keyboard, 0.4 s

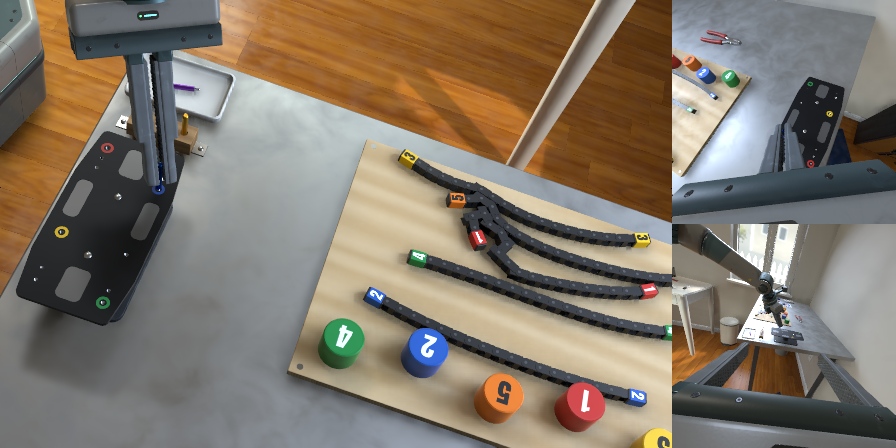R -464 597 703, 87 30 -40, -38 -12 -92, 128. L -25 756 528, 18 82 -54, -95 1 -30, 5. Camera 839, 16 83 53, 98 -19 0

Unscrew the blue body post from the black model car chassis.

R> a1 L> r1 s1 q17 x5
